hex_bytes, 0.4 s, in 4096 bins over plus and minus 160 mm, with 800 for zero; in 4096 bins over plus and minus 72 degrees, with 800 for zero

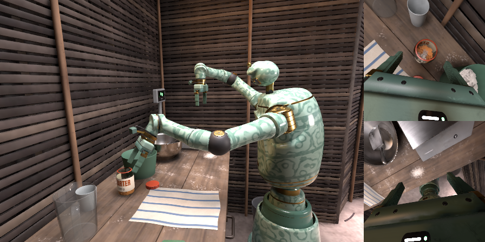R 121 138 1366, 0 100 0, 48 0 88, 110. L -224 342 851, -53 82 -22, -39 0 92, 106. Camera 463, -1 18 98, 100 4 0

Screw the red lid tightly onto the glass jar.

8008008008008008000007C67FCA328008008000A1
